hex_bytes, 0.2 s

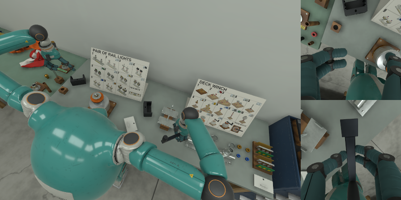R 224 799 308, 0 100 -1, 41 -1 -91, 12, tips 0 -14 145, 12 14 146, -12 14 147. L -488 691 658, 1 100 0, 100 -1 6, 77, tips 0 79 144, 12 -15 131, -12 -15 130. Base. Camera 954, 7 83 56, 100 -9 0

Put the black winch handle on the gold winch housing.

6F95EE7B07F37EF4E1FEC800800800800800800800800800800800800800800800640800800800800800800800800800800800800
